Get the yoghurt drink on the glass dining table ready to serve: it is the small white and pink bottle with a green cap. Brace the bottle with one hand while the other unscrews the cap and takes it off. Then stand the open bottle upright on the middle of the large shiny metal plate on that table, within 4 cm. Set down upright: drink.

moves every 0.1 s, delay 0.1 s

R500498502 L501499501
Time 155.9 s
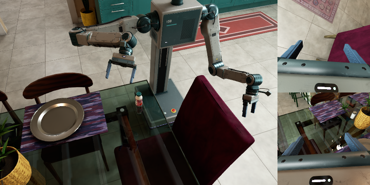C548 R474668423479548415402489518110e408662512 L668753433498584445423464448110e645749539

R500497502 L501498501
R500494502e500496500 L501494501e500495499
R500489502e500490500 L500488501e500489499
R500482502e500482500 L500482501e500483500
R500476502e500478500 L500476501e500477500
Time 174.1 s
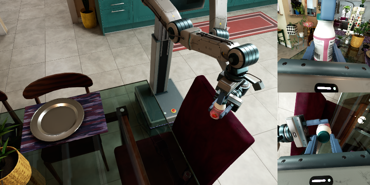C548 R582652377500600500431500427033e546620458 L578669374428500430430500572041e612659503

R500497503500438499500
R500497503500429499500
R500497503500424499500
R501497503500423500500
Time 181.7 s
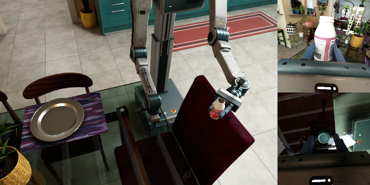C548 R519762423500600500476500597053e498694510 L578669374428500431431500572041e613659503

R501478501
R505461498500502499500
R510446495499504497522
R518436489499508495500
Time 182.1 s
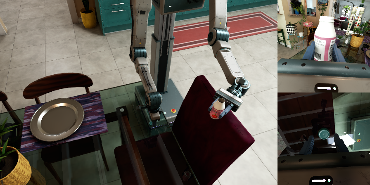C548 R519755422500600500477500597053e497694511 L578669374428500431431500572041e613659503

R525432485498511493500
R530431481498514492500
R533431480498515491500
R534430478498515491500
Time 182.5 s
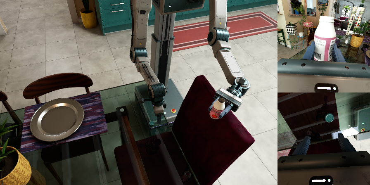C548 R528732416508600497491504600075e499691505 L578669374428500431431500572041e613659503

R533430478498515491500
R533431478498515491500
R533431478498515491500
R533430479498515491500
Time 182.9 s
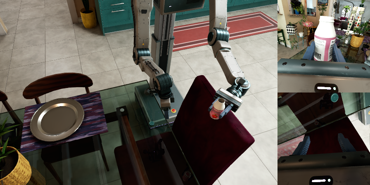C548 R537713410516598493506506600075e503688498 L578669374428500431431500572041e613659503

R533430478498515491500
R534430478498515491500
R533430478498515491500
R533430478498515491500
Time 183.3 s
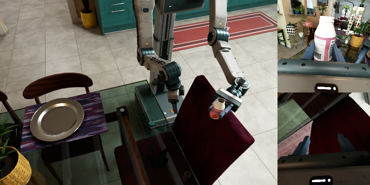C548 R547692402524596488523507597075e509681488 L578669374428500430430500572041e612659503

R533430478498515491500
R533430478498515491500
R533430478498515491500
R535432477497516490500
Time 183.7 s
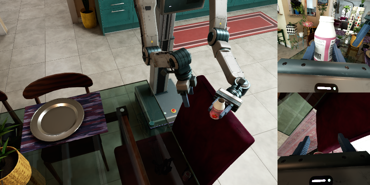C548 R557671395531593481540505592075e517672478 L578669374428500430430500572041e612659503

R536436475497516490500
R542457470497516490500
R547485465498516490500
R546512467498513492500
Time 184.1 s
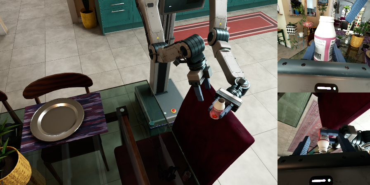C548 R571653385537589472557502582075e529659469 L578669374428500430430500572041e612659503

R538528472
R527531481
R517527488
R509518494
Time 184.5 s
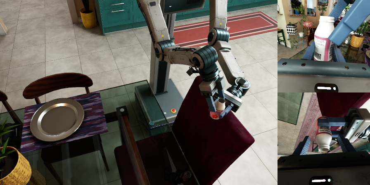C548 R581660377539587469563500578075e534657470 L578669374428500430430500572041e612659503

hold
hold
R501500501500500500467
hold
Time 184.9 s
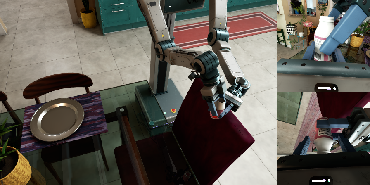C548 R582664376539587469563500578075e535657470 L578669374428500431431500572041e612659503

hold
hold
hold
hold
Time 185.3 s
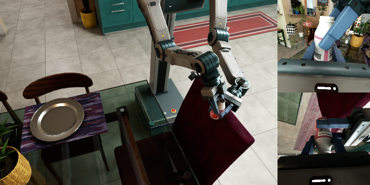C548 R583664376539587469563500578045e535657470 L578669374428500430430500572041e612659503

hold
hold
L500498502500500500540
L500498502500500500540
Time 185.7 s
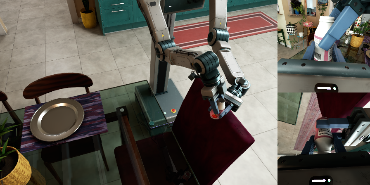C548 R583664376539587469563500578045e535657470 L578669374428500430430500572041e612659503

L500498502500500500540
R500498502 L500497502500500500540
L500497503500500500532
hold
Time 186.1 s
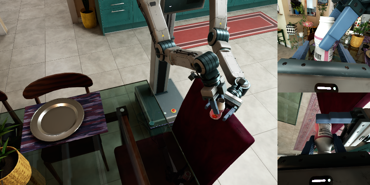C548 R583664376539587469563500578045e535657470 L578669374428500430430500572081e612659503

R500498502 L500498503
hold
R498498500 L502499504
R492497494 L507498508
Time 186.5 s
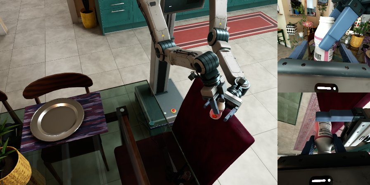C548 R583664376539587469563500578045e535657470 L578669374428500430430500572085e612659503

R482497488 L514498514
R468498484 L522498522
R454502486499501500500 L529497528
R441509495499503500500 L535496533
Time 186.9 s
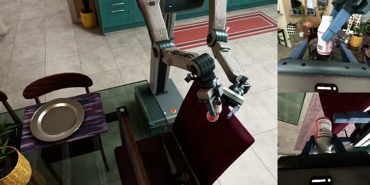C548 R577664372539587469563500578045e531656468 L582669378428501430430500572085e613663506

R433515506500506500500 L537494534
R429519515500511500500 L538493533
R428521519500515501500 L536493530
R428522521500518501500 L530493524
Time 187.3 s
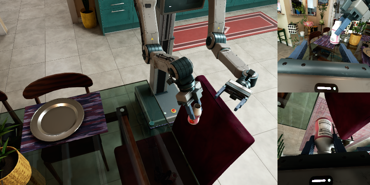C548 R556669372537587466569500573045e517662469 L594667388428501430430500572085e616673515

R429522522500519501500 L522494518
R428523522500519500500 L513496511
R428523523500519500500
R427523523501519500500
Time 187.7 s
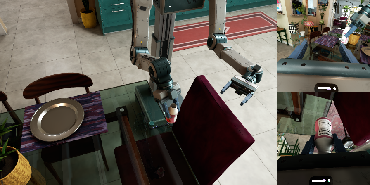C548 R533677379528587459582501557045e500672477 L601666393428500430430500572085e620677519

R427523523501519501500
R428522523501519501500
R429522523500519500500
R429522523500519500500
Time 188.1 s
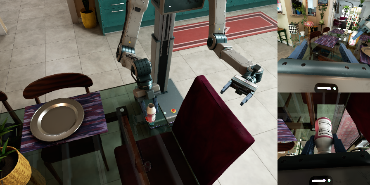C548 R507686386518587454593500537045e474677490 L601666393428500431431500572085e620677519

R428522523500519500500
R428522523500519500500
R428522523500519500500
R428522524500519500500
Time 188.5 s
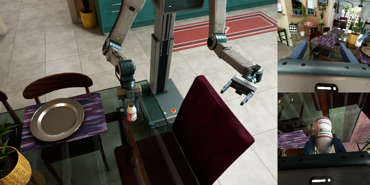C548 R487692392509587452598500519045e458675498 L601666393428500431431500572085e620677519

R428521524500519501500
R428522524500519501500
R428521524500519501500
R428522524500519500500
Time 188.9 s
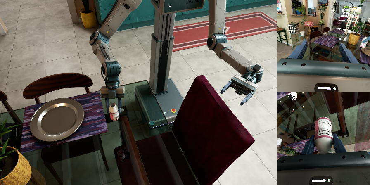C548 R464700399499587451600500498045e439668509 L601666393428500431431500572085e621677519

R428521524500519500500
R428522524500519500500
R427521524500519500500
R428522525500519500500
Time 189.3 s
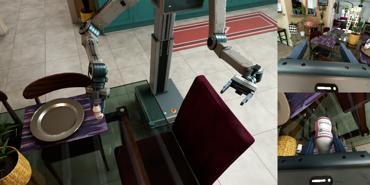C548 R438709406488587453597500475045e422653520 L601666393428500431431500572085e621677519

R428521525500519500500
R428522525500519501500
R428521525500519501500
R428522525500519501500
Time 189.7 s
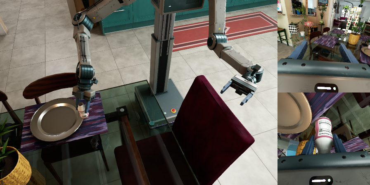C548 R418715412480587456591500458045e416645523 L601666393428500431431500572085e621677519

R428521525499519501500
R428522526499519500500
R429522525499519500500
R430526525500519500500
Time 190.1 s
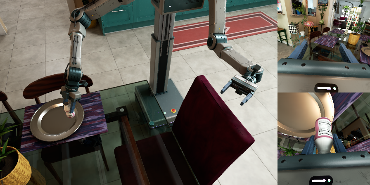C548 R395723419471587460580500440045e413641526 L601666393428500431431500572085e621677519

R435531523500518501500
R444536520500514501500
R456537516
R469533512500504500500
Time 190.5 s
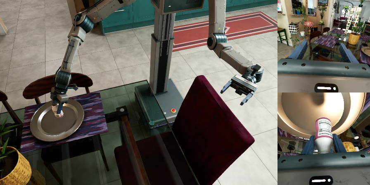C548 R375733426464587466568500427045e416646525 L601666393428500431431500572085e621677519

R480525508
R490514505
hold
hold
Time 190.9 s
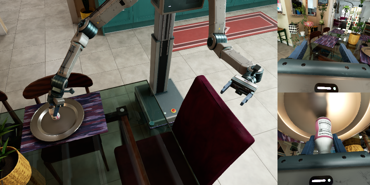C548 R368742428463587467566500425045e422654521 L601666393428500430430500572085e621677519

hold
hold
hold
hold
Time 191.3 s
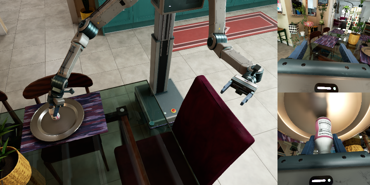C548 R368742428463587467567500425045e422654521 L601666393428500430430500572085e621677519

R502497501 L501499500
hold
R502496501
hold
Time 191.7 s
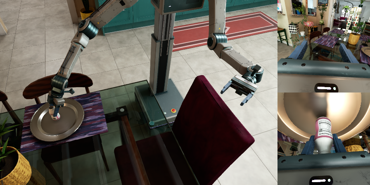C548 R368742428463587467567500425045e422654521 L601666393428500431431500572085e621677519

R501497501
hold
hold
R501503501
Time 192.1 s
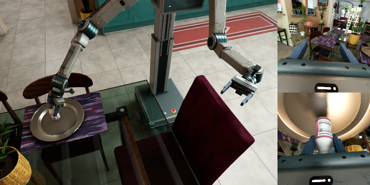C548 R368742428463587467567500425045e422654521 L601666393428500431431500572085e621677519

R501507501
R502510501
R502510501
R501509501
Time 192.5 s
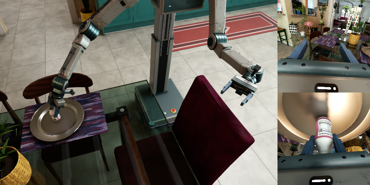C548 R368744428463587467567500425045e424656519 L601666393428500430430500572085e621677519

R501508502
R501505502
hold
hold
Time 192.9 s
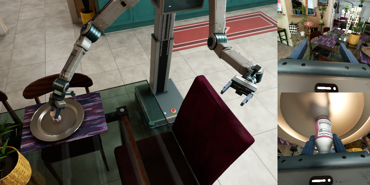C548 R368747428463587467567500425045e426658518 L601666393428500430430500572085e621677519

R501500502501500500500
hold
hold
hold
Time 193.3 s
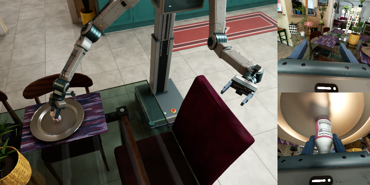C548 R368747428463587468567501426045e426658517 L601666393428500430430500572085e621677519

R501499502500500500535
hold
hold
hold
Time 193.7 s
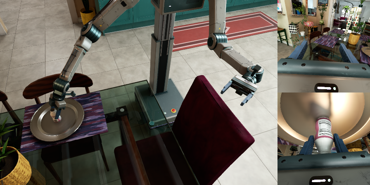C548 R368748428463587468567501426062e426658517 L601666393428500431431500572085e621677519

R501498501
hold
R501496502
R504488505
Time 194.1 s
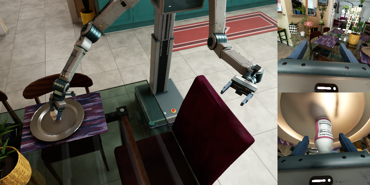C548 R368748428463587468567501426080e427659517 L601666393428500431431500572085e621677519

R508477509
R515462515500501500500
R522450521499502500500
R529444527500509500500
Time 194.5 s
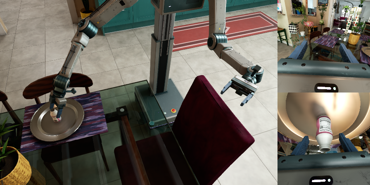C548 R370741430463587468566501425080e421654523 L601666392428500431431500572085e621677519

R533444530500515499500
R532453528500517499500
R527465523500515499500
R519479516501510499500
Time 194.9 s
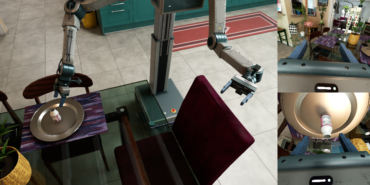C548 R379725439458587473555500417080e408628529 L601666393428500431431500572085e621677519

hold
hold
R501496503500501500500
hold
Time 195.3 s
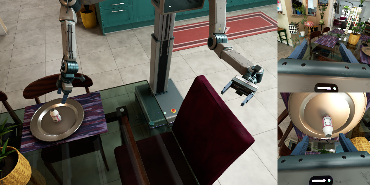C548 R382722441457587476550501413080e406614524 L601667392428500430430500572085e621677519

hold
R501497502
L502499501
hold
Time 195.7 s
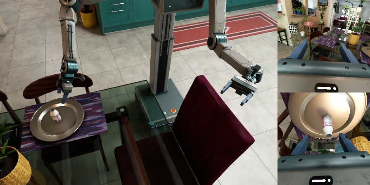C548 R382721441457587476549501413080e406614523 L601666393428500431431500572085e621677519

hold
hold
hold
hold
